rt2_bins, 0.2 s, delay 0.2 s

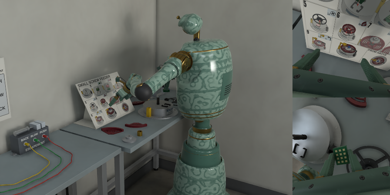R 359 -152 133, 10 24 -97, 63 -77 -13, 35. L 451 327 143, 67 5 -74, 8 -100 1, 110. Base. Camera -789 1924 784, 51 -81 -29, -84 -54 0

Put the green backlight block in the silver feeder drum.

0 115 149 125 129 129 156 196 128 128 128 128 128 128 0 128 128 128
